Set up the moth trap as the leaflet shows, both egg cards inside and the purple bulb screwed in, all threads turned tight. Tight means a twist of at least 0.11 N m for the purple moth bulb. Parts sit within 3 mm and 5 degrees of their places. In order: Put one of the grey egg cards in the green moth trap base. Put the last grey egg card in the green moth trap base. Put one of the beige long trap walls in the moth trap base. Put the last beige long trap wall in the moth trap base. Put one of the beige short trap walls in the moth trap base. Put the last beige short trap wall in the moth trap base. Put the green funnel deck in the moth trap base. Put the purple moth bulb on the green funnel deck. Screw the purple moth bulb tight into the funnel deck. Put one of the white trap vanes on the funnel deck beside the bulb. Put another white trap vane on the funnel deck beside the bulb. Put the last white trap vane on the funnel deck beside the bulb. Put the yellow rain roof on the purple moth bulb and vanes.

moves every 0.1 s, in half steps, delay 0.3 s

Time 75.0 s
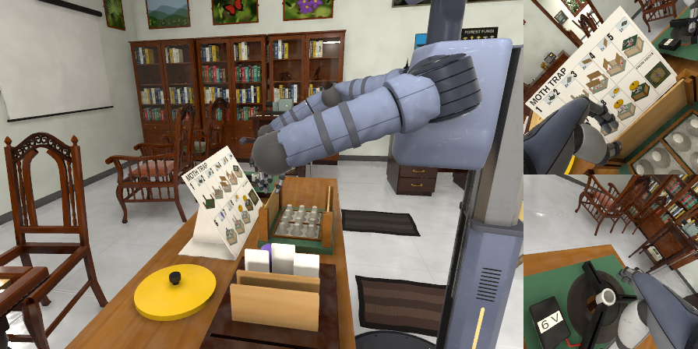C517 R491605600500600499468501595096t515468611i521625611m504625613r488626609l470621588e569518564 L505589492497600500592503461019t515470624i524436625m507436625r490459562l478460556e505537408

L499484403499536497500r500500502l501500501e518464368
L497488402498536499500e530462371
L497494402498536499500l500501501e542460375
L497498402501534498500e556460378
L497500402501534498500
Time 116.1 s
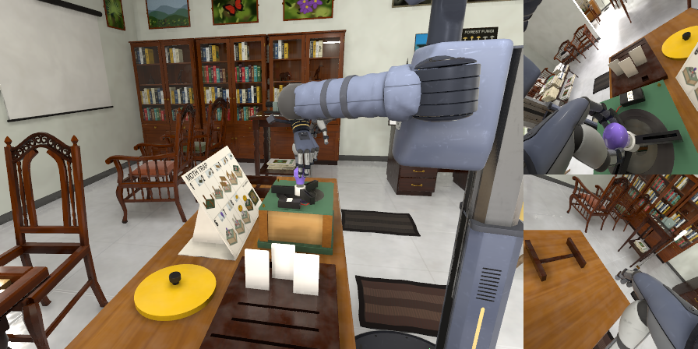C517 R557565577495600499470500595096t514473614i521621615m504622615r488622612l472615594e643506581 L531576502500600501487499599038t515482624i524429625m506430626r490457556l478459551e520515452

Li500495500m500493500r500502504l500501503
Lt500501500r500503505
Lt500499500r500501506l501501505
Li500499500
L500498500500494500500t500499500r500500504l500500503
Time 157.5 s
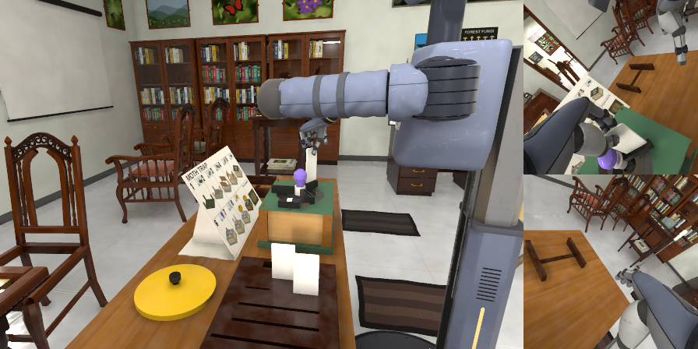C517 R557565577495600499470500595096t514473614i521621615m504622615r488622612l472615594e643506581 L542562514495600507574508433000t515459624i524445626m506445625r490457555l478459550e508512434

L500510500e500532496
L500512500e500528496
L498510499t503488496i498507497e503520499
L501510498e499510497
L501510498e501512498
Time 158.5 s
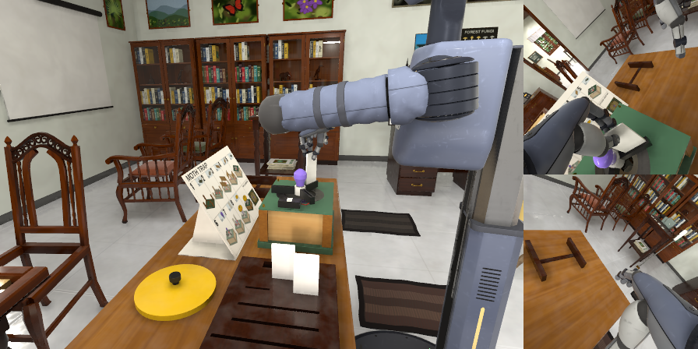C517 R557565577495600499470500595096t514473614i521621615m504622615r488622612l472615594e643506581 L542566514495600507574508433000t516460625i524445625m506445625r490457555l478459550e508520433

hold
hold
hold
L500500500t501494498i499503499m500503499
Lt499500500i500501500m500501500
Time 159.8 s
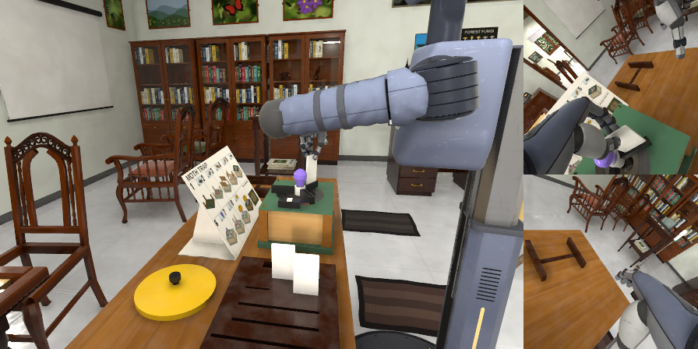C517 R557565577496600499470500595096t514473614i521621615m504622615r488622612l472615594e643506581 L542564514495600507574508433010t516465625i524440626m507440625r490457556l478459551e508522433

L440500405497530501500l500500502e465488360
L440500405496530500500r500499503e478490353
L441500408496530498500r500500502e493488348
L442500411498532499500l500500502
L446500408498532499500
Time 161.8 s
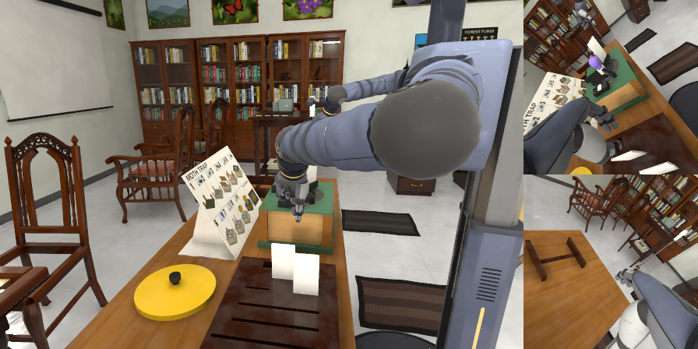C517 R557565577495600499470500595096t514473614i521621615m504622615r488622612l472615594e643506581 L520581422499600501491501400019t515470625i524436626m507437625r490460566l479460560e539513325

L504516484
hold
hold
hold
hold
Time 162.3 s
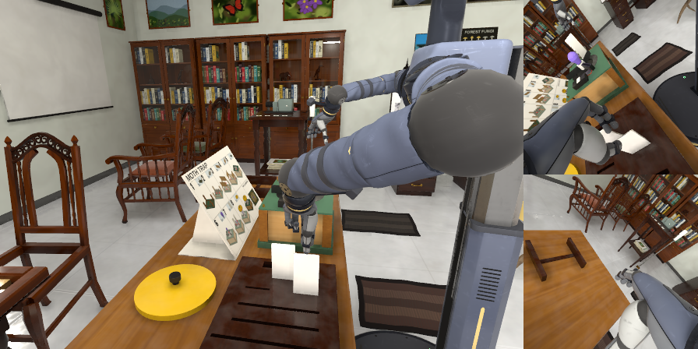C517 R557565577495600499470500595096t514473614i521621615m504622615r488622612l472615594e643506581 L523593410500600500481500402019t515470625i524436626m507437625r490460566l479460560e545511322

L499510502
L499524502501502498500
L500534500
L500540500t500495500i500505500m500504500
L500532500t500494500
L501520498t500494500i500506500m500505501
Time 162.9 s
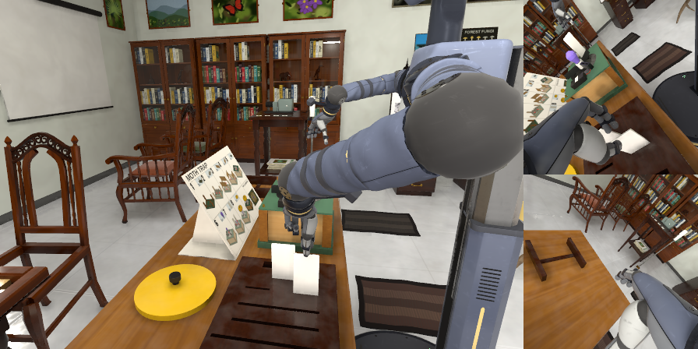C517 R557565577495600499470500595096t514473614i521621615m504622615r488622612l472615594e643506581 L523595410500600500481500402019t515470625i524436626m507437625r490460566l479460560e544512322

L500510500t500494499i500506499m500505500
Lt500494500i500506500m500505500
L500500500i500505500m500506500
Lt500501500i500499500m500505500
Lt500495498i499503499m500502499
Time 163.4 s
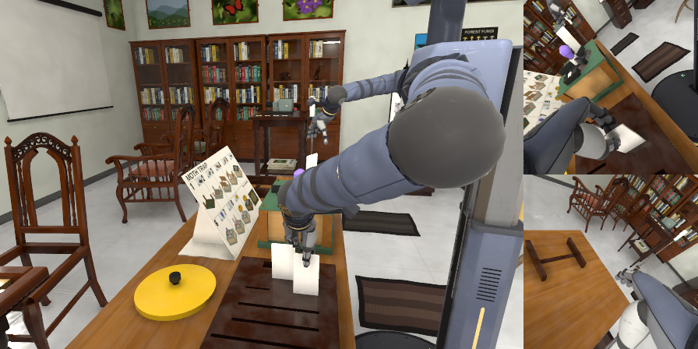C517 R557565577495600499470500595096t514473614i521621615m504622615r488622612l472615594e643506581 L523602410500600500480500402005t515463625i524443625m507442626r490460566l479460560e541515324

Lt501490496i499504498m499502497r500499498l500500498
Lt501485495i499506498m499504497r500500497
Lt501487496r500500497l501500497
Lr500500497
Li498506497r500500497l501500498
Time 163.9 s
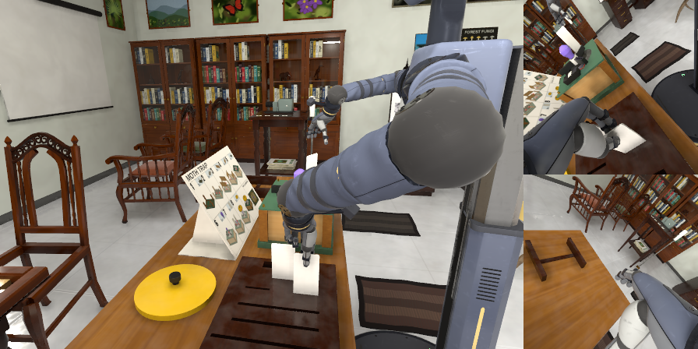C517 R557565577495600499470500595096t514473614i521621615m504622615r488622612l472615594e643506581 L523602410500600500480500402001t515462625i524446626m507446626r490460566l479460559e541515324

L500498500r500500497l500500498
L500488500
L500476500t501489496i499507498r500500497l500500498
L502458501
L504440505500502500500m500506497r500499497l500499498
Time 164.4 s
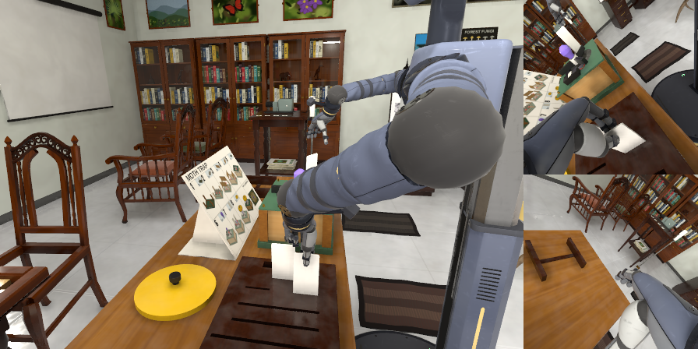C517 R557565577495600499470500595096t514473614i521621615m504622615r488622612l472615594e643506581 L523602410500600500480500402000t515460624i524446625m506445625r490460561l479460556e541515324

L518428517500510500500
L533422532500518500500
L540418540500520500500r499499499l500499499
L540418543500522500500
L540418543500522500500e465498517
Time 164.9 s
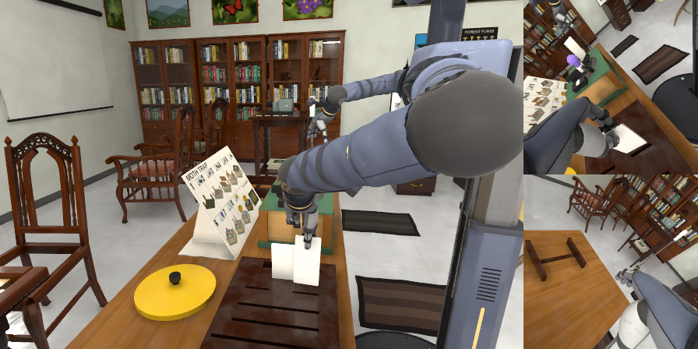C517 R557565577495600499470500595096t514473614i521621615m504622615r488622612l472615594e643506581 L525589412500600500477500403000t515460624i524446625m507445625r491459557l479459552e545511322

L540420543500522500500r500498499e457496524
L538428546501524498500e442496539
L535440552499526497500
L534460562500528500500
L531480572500532500500
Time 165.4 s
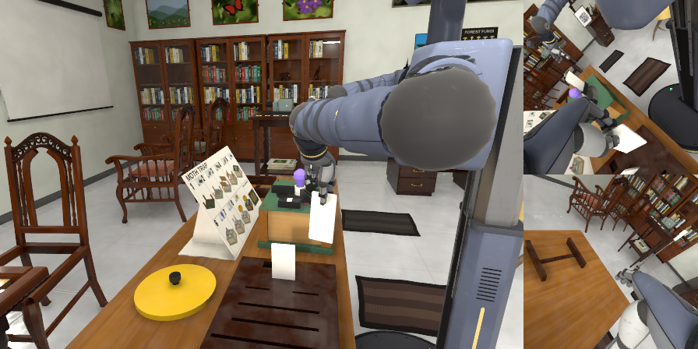C517 R557565577495600499470500595096t514473614i521621615m504622615r488622612l472615594e643506581 L536567423499600500458500409000t515460624i524446625m507445625r490458556l478458551e538510326

L519492581501534498500
L506498588501534498500
L494500593500534500500e428506630
L485500597500534500500e442502630
L482500600502534501500
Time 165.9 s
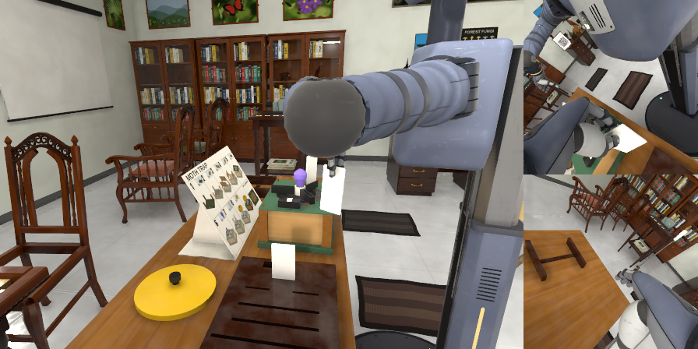C517 R557565577496600499470500595096t514473614i521621615m504622615r488622612l472615594e643506581 L544557441500600500434500425000t515460624i524446625m507445625r490457556l478458551e515512347

L480500599502534501500
L478500598502534501500
L479500596502534501500
L481508583500528500500e500504603
L487514566500522500500e506504581
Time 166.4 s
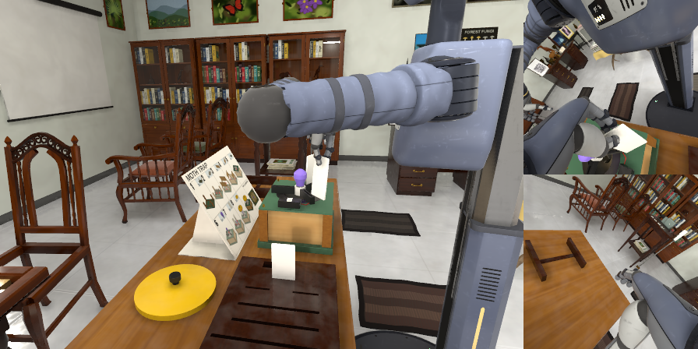C517 R557565577496600499470500595096t514473614i521621615m504622615r488622612l472615594e643506581 L540557468500600499413500450000t515460624i524446625m507445625r490457556l478458551e500514382

L492512535502512501500t502488496e505504541
L498504508502504501500
hold
hold
hold
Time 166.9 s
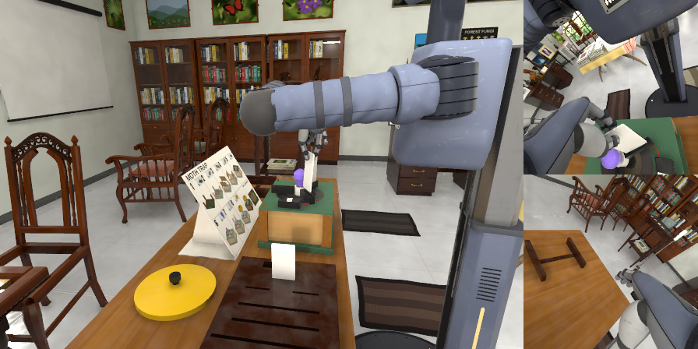C517 R557566577495600499470500595096t514473614i521621615m504622615r488622612l472615594e643506581 L536560487500600499404500472000t515460624i524446625m507445625r490457556l478458551e499516407

hold
L499504502500496496500
L497506501500492491500
L496510500499494490500
L496510500499496493500
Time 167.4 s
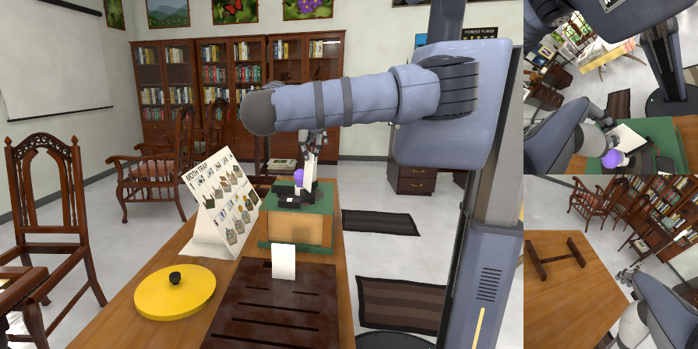C517 R557565577496600499470500595096t514473614i521621615m504622615r488622612l472615594e643506581 L535560487500600500404500472000t515460624i524446625m507446625r490457556l478458551e499516406

hold
L500502500
hold
L501500498
hold
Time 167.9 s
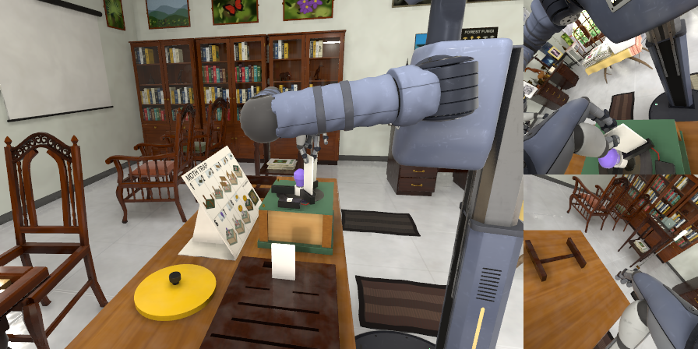C517 R557565577496600499470500595096t514473614i521621615m504622615r488622612l472615594e643506581 L535562487506600500406506467000t515460624i524446625m507446625r490457556l478458551e500519405

hold
L500500500
L501504498
L499508497
L499510497
L500510500
L500510500
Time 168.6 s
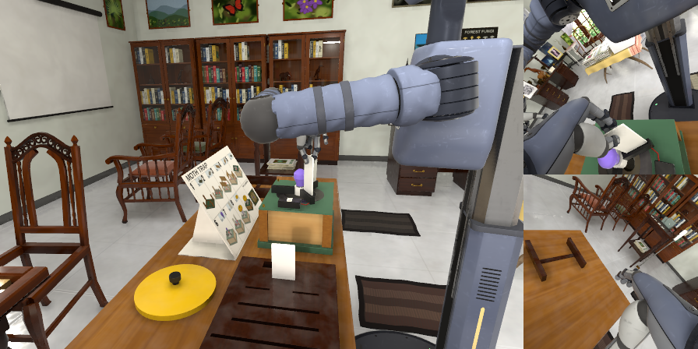C517 R557565577495600499470500595096t514473614i521621615m504622615r488622612l472615594e643506581 L535562487506600500406506468000t515460624i524446625m507446625r490457556l478458551e500520405

L500510500
L500510500
L499510497
L499510497
L498508499
